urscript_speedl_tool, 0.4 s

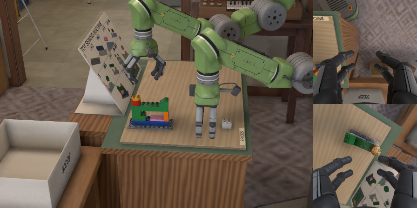R -56 713 1501, -1 100 0, -94 -1 -35, 59, tips 19 -36 138, 18 38 138, -18 38 138, -18 -38 138. L 127 721 1180, 0 100 0, -13 0 -99, 51, tips 19 33 146, 18 -33 147, -18 -32 147, -18 33 147. Base. Camera 891, -1 48 88, 100 2 0

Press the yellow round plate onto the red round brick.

speedl(in_tool([0.006, -0.112, -0.013, 0.00, 0.00, 0.00]), a=5) # right
rq_move(132) # right
set_thumb([0.000, -0.002, 0.002]) # right
set_index([0.000, 0.000, 0.000]) # right
set_middle([0.000, 0.000, 0.000]) # right
set_ring([0.000, 0.000, 0.000]) # right
speedl(in_tool([0.001, -0.001, -0.001, 0.00, 0.00, 0.00]), a=5) # left
rq_move(153) # left
set_thumb([0.000, 0.000, 0.000]) # left
set_index([0.000, 0.000, 0.000]) # left
set_middle([0.000, 0.000, 0.000]) # left
set_ring([0.000, 0.000, 0.000]) # left
set_base([0.000, 0.000, 0.000])
